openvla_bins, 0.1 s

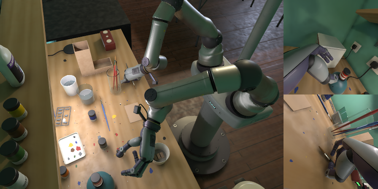R -63 -82 1203, -15 20 97, -97 14 -18, 5, tips 17 32 113, 25 69 113, 5 36 98, -11 31 88. L -65 240 715, -77 58 27, -36 -74 58, 52, tips 16 -17 137, 26 -85 137, 5 -86 138, -11 -31 88. Camera 1690, 0 -62 -79

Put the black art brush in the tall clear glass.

128 127 127 128 128 128 0 128 129 128 128 127 128 128 128 128 128 128 128 128 128 128 128 128 128 125 128 128 128 128 128 128 128 128 128 128 128 128
